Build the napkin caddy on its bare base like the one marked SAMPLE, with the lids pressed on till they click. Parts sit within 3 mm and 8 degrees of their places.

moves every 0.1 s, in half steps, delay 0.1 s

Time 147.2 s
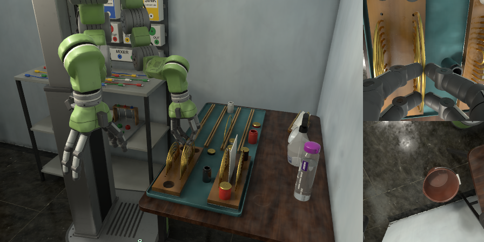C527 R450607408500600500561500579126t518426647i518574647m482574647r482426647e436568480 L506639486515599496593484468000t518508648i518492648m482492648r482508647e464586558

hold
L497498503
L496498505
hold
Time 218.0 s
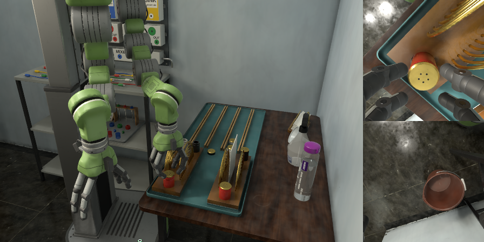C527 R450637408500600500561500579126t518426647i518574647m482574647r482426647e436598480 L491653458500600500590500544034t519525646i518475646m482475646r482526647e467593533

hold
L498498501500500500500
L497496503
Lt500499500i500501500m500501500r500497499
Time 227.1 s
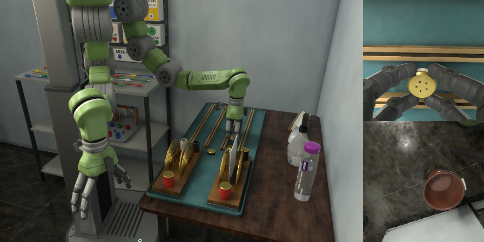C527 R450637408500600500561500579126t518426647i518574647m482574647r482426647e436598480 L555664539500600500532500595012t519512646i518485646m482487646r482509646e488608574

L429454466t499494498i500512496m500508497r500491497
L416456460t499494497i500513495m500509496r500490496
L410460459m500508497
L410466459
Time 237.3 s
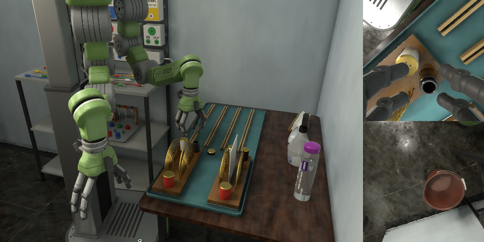C527 R450637408500600500561500579126t518426647i518574647m482574647r482426647e436598480 L510648519500600500589500547032t519524646i518476646m482476647r482524646e463607576

L520504502500538500500
L520504502498538499500
L520504502499536498500
L518506501501536498500
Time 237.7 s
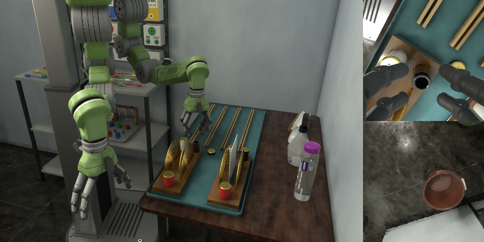C527 R450637408500600500561500579126t518426647i518574647m482574647r482426647e436598480 L515649519499600500598501519032t519524646i518476646m482476647r482524646e466605574

L518506501500536500500
L520506502500536500500
L518508501500536500500
L518508501499538498500
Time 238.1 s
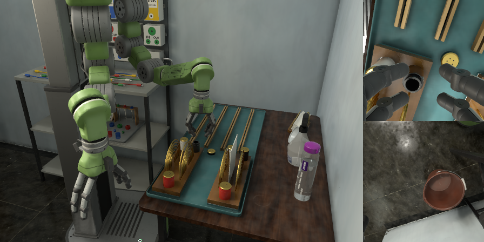C527 R450637408500600500561500579126t518426647i518574647m482574647r482426647e436598480 L520650519499600500600501492032t519524646i518476646m482476647r482524646e468604573

L518510501499538498500
L518510501500536500500
Re500502500 L516510501500536500500e509484497
L516510501498536499500e507492496
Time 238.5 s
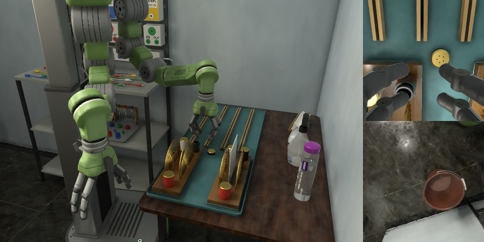C527 R450637408500600500561500579126t518426647i518574647m482574647r482426647e436598480 L524653519499600500593501464032t519524646i518476646m482476647r482524646e470603572

L516514503498536499500e509500497
L514516502500536500500
L515514500501536498500
L512516501499538498500
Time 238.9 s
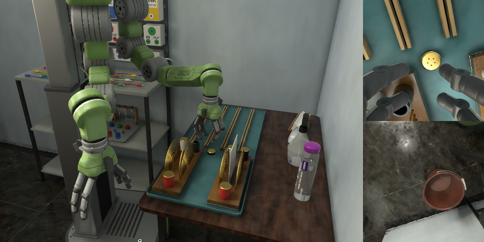C527 R450637408500600500561500579126t518426647i518574647m482574647r482426647e436599480 L528656519499600500580501439032t519524646i518476646m482476647r482524646e473602571

L510516501498538499500
L508518502500536500500
L506522502500536500500
L504526501498530499500
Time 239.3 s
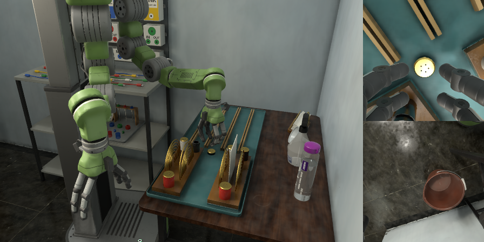C527 R450637408500600500561500579126t518426647i518574647m482574647r482426647e436599480 L531660518499600500559501419032t519524646i518476646m482476647r482524646e474602570

L499528502498522499500
L499518504501512498500
hold
hold
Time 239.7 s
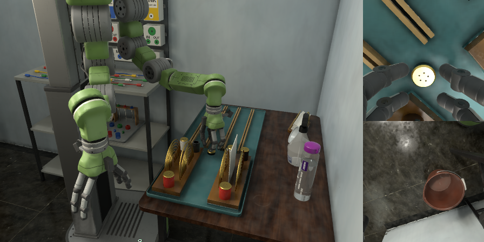C527 R450637408500600500561500579126t518426647i518574647m482574647r482426647e436599480 L531665519500600500544500410032t519524646i518476646m482476647r482524646e474603570

L496504499e500516500
L494512498e498518499
L496520501e500512500
L498522501e500504500
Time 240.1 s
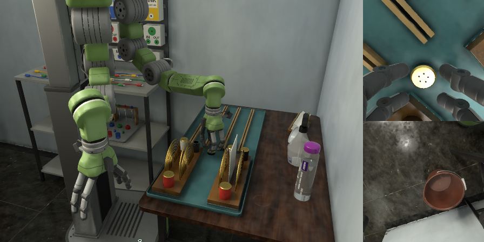C527 R450638408500600500561500579126t518426647i518574647m482574647r482426647e436599480 L531667518500600500544500410032t519524646i518476646m482476647r482524646e474605570

L498522501
L499516502498500499500
L499508502
hold
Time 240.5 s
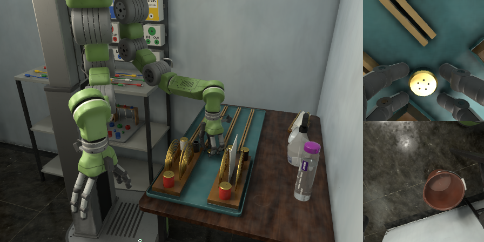C527 R450637408500600500561500579126t518426647i518574647m482574647r482426647e436599480 L531671518500600500544500410032t519524646i518476646m482476646r482524646e474606570

hold
Lt500495500i500504500m500505500r500496500
hold
Lr500496500
Lt500495500i500504500m500505500r500496500
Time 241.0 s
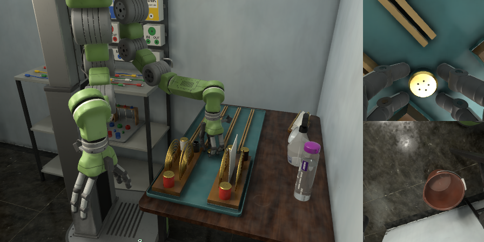C527 R450637408500600500561500579126t518426647i518574647m482574647r482426647e436599480 L531671518500600500544500410026t519520646i518478646m482476647r482521646e474606570

Li500504500m500505500r500496500
Lt500496500i500504500r500496500
Lt500495500i500504500m500506499r500496500
Li500504500r500496500
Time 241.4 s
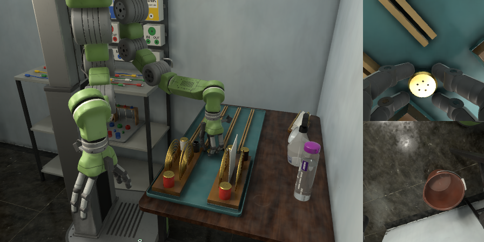C527 R450637408500600500561500579126t518426647i518574647m482574647r482426647e436599480 L531671518500600500544500410017t519516646i518483646m482477647r482517646e474606570

Lt500495500i500504500m500507499r500496500
Lt500495500i500505500r500496500
Lt500495500i500499500m500505500r500501500
Lt500501500m500505500
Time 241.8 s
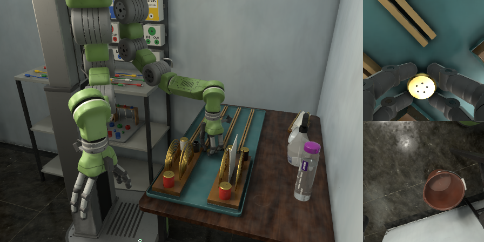C527 R450637408500600500561500579126t518426647i518574647m482574647r482426647e436599480 L531671518500600500544500410010t519510647i518485647m482481647r482514646e474606570

Lt500498499i500506498m500505499r500495499
Lt500495497i500512496m500510496r500490496
Lt500491496i500513495m500512495r500487495
Lr500489496
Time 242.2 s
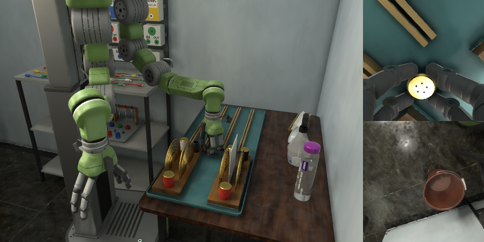C527 R450637408500600500561500579126t518426647i518574647m482574647r482426647e436599480 L531671518500600500544500410006t519509646i518487646m482482647r482512646e474606570

L498484501i500510496
L498454501t499494498
L496436501500508500500
L491438502500522500500
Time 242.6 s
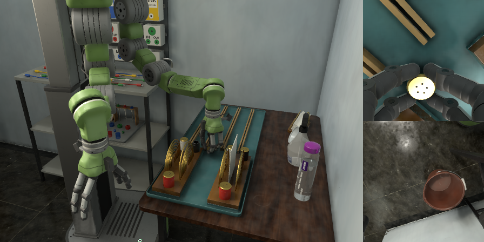C527 R450637408500600500561500579126t518426647i518574647m482574647r482426647e436599480 L531667518500600500544500410003t519507646i518488646m482484646r482512646e474605570

L481448501500532500500
L473456500500538500500
L465462498502538501500
L461468499502538501500
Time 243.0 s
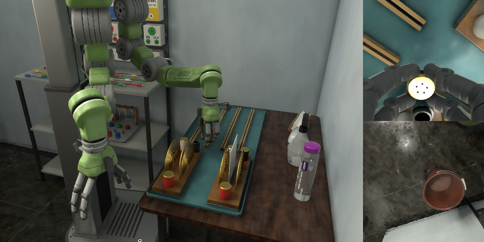C527 R450637408500600500561500579126t518426647i518574647m482574647r482426647e436599480 L527655518500600499523499403003t519507646i518488646m482484646r482512646e471601571

L454474499500538500500
L452478498499538502500
L451486498499538502500
L451494498500538500500
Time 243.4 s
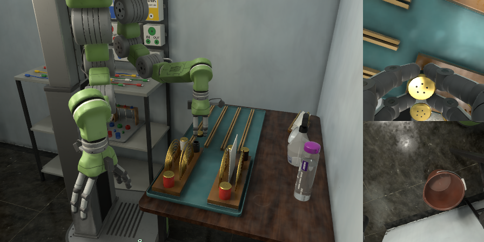C527 R450637408500600500561500579126t518426647i518574647m482574647r482426647e436599480 L518649517500600500494500400003t519507646i518488646m482484646r482512646e466599574

L459510498500532500500
L473528498502524501500
L487528500500514500500
L496514501499506502500
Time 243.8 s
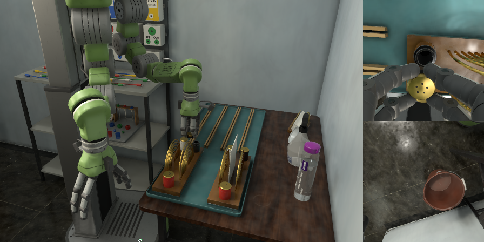C527 R450637408500600500561500579126t518426647i518574647m482574647r482426647e436599480 L509652516500600500471500404003t519507646i518488646m482484646r482512646e462599576

hold
L499500502
hold
L499498502498500493500
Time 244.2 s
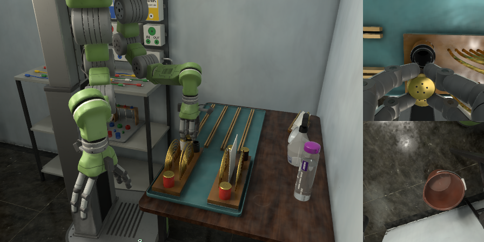C527 R450637408500600500561500579126t518426647i518574647m482574647r482426647e436599480 L509654516499600500468500405003t519507646i518488646m482484646r482512646e462600576

L504498499493500481500
L509500498491500474500
L511502497490500472500
L509502497490500470500
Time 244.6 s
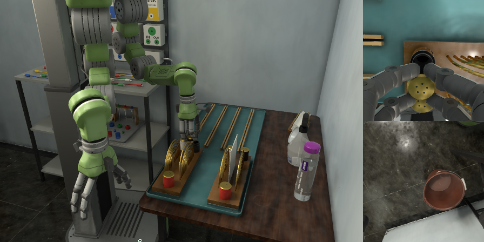C527 R450637408500600500561500579126t518426647i518574647m482574647r482426647e436599480 L511654515511599496468500405003t519507646i518488646m482484646r482511646e458603579

L504502499490500470500
L502502501492500479500
L499504502495500490500
L499504502
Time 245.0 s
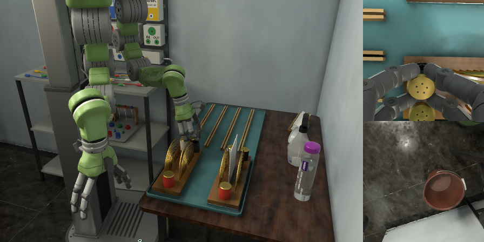C527 R450637408500600500561500579126t518426647i518574647m482574647r482426647e436599480 L513654515530595490468500405003t519507646i518488646m482484646r482512646e453607585

L499506502
hold
L500502500
L502500499
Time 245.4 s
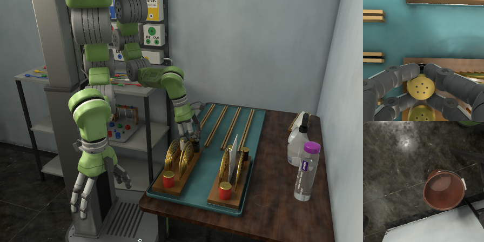C527 R450637408500600500561500579126t518426647i518574647m482574647r482426647e436599480 L513655515531594489468500405003t519507646i518488646m482484646r482512646e453607586

L506500500
L506500500
L506500500
L506500500503500505500
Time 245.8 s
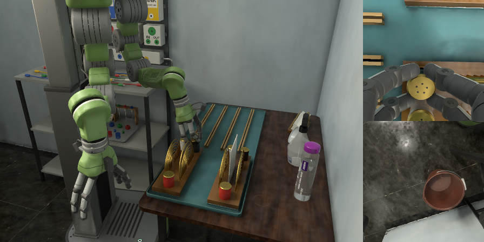C527 R450637408500600500561500579126t518426647i518574647m482574647r482426647e436599480 L514656514531594489468499405003t519507646i518488646m482484646r482512646e453607585

L504500501506500514500
L504500499508500523500
L506500500509500528500
L506502500510500530500
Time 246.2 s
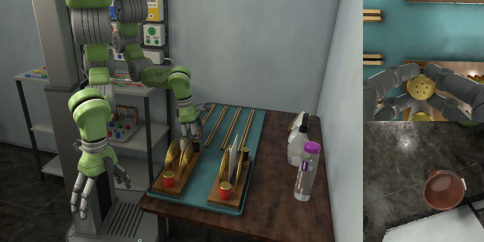C527 R450637408500600500561500579126t518426647i518574647m482574647r482426647e436599480 L515656514522597493468500405003t519507646i518488646m482484646r482512646e457606581

L506504500510500530500
L504502501508500523500
L499502502t500497498i500506498m500506498r500493497
L495502503
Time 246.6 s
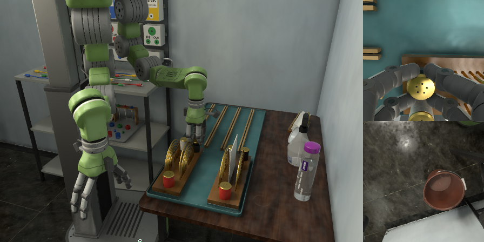C527 R450637408500600500561500579126t518426647i518574647m482574647r482426647e436599480 L516657513501600499468500405003t519507646i518488646m482484646r482512646e466601573

L495500503
hold
hold
hold
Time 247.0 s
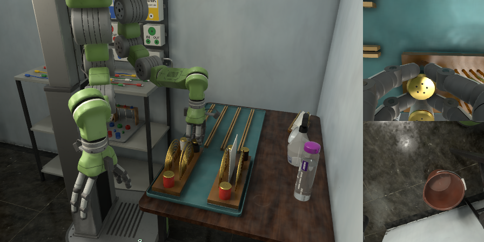C527 R450637408500600500561500579126t518426647i518574647m482574647r482426647e436599480 L515657514500600500468500405004t519508646i518488646m482484646r482512646e466601573

Lt499498499i500505498m500505499r500495498
Lt499505500i500499499m500501499r500501499
Lt499512501i500493501m500496501r500508501
Lt500513501i500491501m500495501r500510501
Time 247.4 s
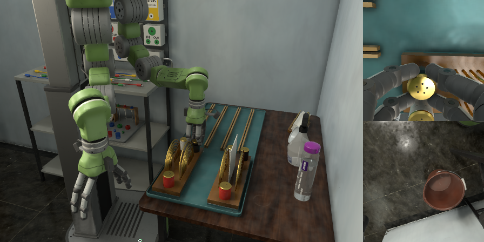C527 R450637408500600500561500579126t518426647i518574647m482574647r482426647e436599480 L515657514500600500468500405007t519510646i518487645m482483646r482513646e466601573

Lt500511501i500490501m500494501r500509501
Lt500505500r500505500
Lt500501500i500497500m500498500
Li500501500
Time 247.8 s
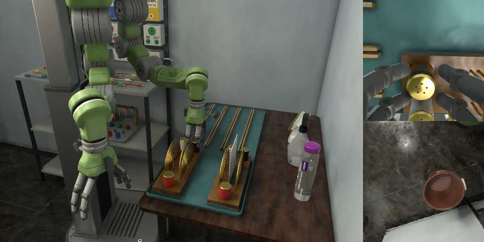C527 R450637408500600500561500579126t518426647i518574647m482574647r482426647e436599480 L515657514500600500468500405030t518523647i518477647m482478647r482522647e466601573

L499490502i500501500
L499476502
L508474500
L521484498
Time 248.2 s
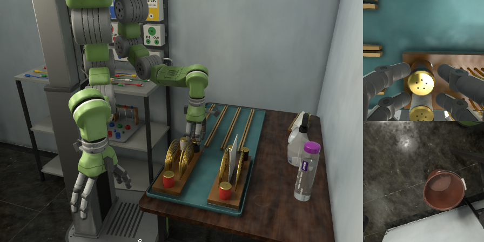C527 R450637408500600500561500579126t518426647i518574647m482574647r482426647e436599480 L516654513500600500468500405028t518522647i518478647m482478647r482522646e466600573

L524494497
hold
L502498501
L498498501500500500500
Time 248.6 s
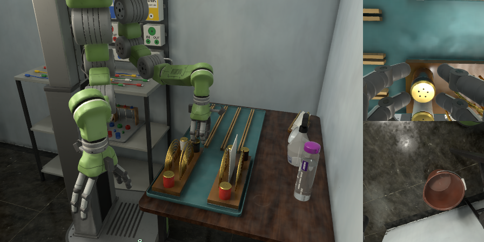C527 R450637408500600500561500579126t518426647i518574647m482574647r482426647e436599480 L520653513500600500468500405028t518522647i518478647m482478647r482522646e469599570

hold
hold
Lt500495500i500505500m500505500r500496500
hold
Lt500495500i500505500m500505500r500496500
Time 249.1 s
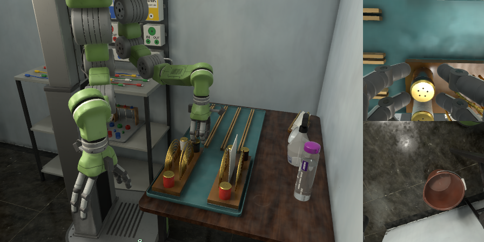C527 R450637408500600500561500579126t518426647i518574647m482574647r482426647e436599480 L519653513500600500468500405027t518521647i518479647m482478647r482522646e469599570

Lt500495500i500505500m500505500r500496500
Lt500495500i500505500m500505500r500496500
Lt500495500i500505500m500505500r500496500
Lt500495500i500505500m500505500r500496500
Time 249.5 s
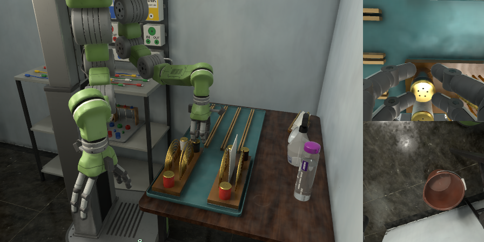C527 R450637408500600500561500579126t518426647i518574647m482574647r482426647e436599480 L519653513500600500468500405014t518514647i518485647m482484647r482517646e469599570

Lt500495500i500505500m500505500r500496500
Lt500495500i500505500m500505500r500496500
Lt500495500i500505500m500505500r500496500
Lt500496500i500505500m500505500r500495500
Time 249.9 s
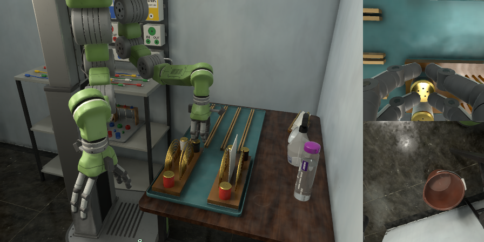C527 R450637408500600500561500579126t518426647i518574647m482574647r482426647e436599480 L519653513500600500468500405002t518508647i518490647m482490647r482512646e469599570

Li500504500m500505500r500495500
L499504502r500495500
L499512502i500503499m500501499r500497500
L499516502t500494498i500508497m500506497r500495498
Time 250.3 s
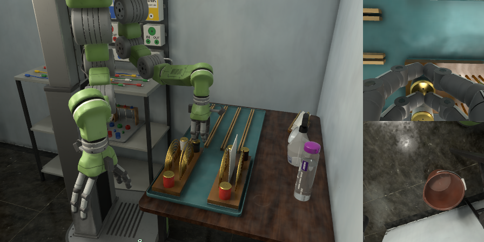C527 R450637408500600500561500579126t518426647i518574647m482574647r482426647e436599480 L519653513500600500468500405000t518506647i518493648m482494647r482508647e469599570

L497524503
L499530504
L498536506
L498538506m500506499
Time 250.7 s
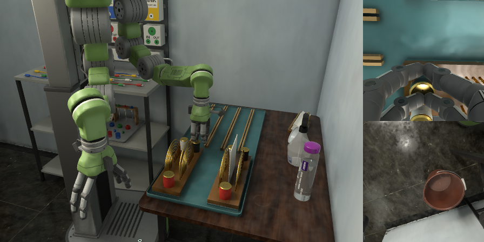C527 R450637408500600500561500579126t518426647i518574647m482574647r482426647e436599480 L519654512500600499468499405000t518505647i518493648m482495645r482507646e469599570

hold
Lt500496498i500507497
Lm500505500
Lr500496500
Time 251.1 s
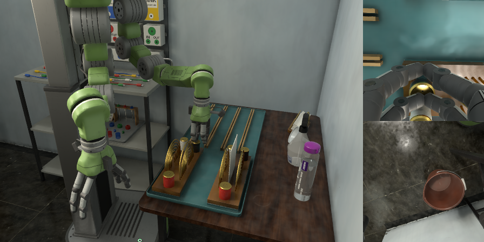C527 R449637408500600500561500579126t518426647i518574647m482574647r482426647e436599480 L519655512499600499468499405000t518505647i518493648m482495644r482507645e469599570

L498534508t500497498i500506497m500504500
L498516508t500502499i500500498m500498501r500502501
L498498508t500512499i500489499m500487502r500511501
L499486504t500519500i500482500m500480502r500517502
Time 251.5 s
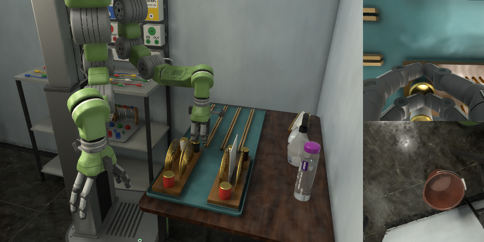C527 R450637408500600500561500579126t518426647i518574647m482574647r482426647e436599480 L519655512499600500468499405000t518506647i518493647m482496645r482507645e469599570

L501474502t500517500m500480502r500517502
L507462506t500509500m500488501r500510501
L515456513m500496500r500504500
L526444516
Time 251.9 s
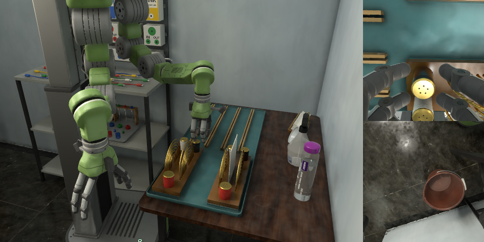C527 R450637408500600500561500579126t518426647i518574647m482574647r482426647e436599480 L520650513500600500468500405032t518524647i518477647m482476647r482524647e469597570

L534436518
L535436517t500499500i500501500r500499500
L527446514
L514468510
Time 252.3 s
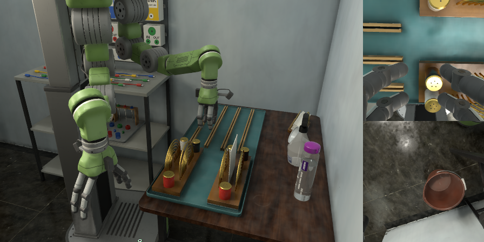C527 R450637408500600500561500579126t518426647i518574647m482574647r482426647e436599480 L527637516500600500468500405033t518525647i518475647m482476647r482525647e473590569

hold
hold
hold
hold
